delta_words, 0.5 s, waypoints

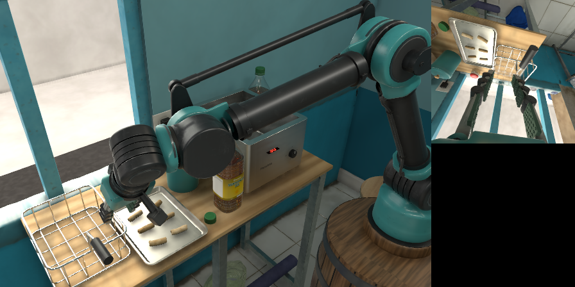R -204 531 569, -33 84 43, -78 1 -62, 42. Camera 780, 0 54 84, 100 0 0

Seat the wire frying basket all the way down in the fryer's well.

R left 52 down 13 near 29 tipaway 2 tipleft 2 close 3
